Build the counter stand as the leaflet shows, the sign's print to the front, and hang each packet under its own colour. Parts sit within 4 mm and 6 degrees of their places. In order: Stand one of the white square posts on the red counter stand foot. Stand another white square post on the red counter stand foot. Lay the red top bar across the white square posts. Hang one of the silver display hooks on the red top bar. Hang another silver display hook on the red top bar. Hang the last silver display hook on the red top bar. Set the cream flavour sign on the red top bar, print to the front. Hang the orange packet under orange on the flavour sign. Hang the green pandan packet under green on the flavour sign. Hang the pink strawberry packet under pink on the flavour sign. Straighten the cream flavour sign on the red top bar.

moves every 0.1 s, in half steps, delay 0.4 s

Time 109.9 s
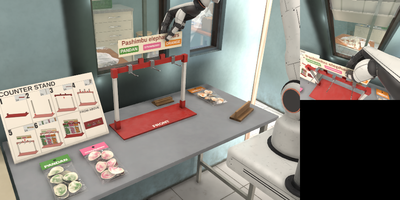C525 R519576585457587477444494583000t522558676i534577678m510576678r486560580l469560572e603509479

R500516500499498498500
R498520501
R498518501
R499518498
R501514497
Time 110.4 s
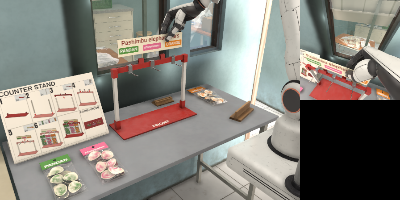C525 R519578585457587476443495582000t523558677i534577678m511575678r485560580l469560573e603510479

R501512497
R503514497
R503516497
R503514497
hold
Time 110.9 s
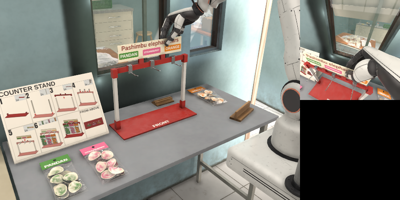C525 R518583586458587476443495582000t523558677i534577678m511575678r485560580l469560573e602511481

hold
R502498499
Rt502526490m497485492
hold
hold
